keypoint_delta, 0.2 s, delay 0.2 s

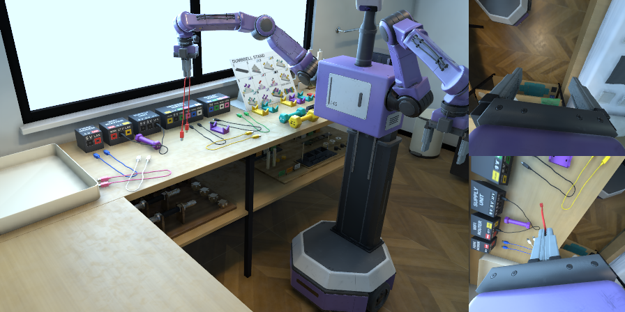R -200 471 1724, 0 100 0, 97 0 -23, 3. L 607 523 1070, 0 100 0, 64 0 -77, 94. Base. Camera 801, 0 45 89, 100 0 0

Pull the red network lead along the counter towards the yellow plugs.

R530587490502501500494501504 L500500500 B500500500
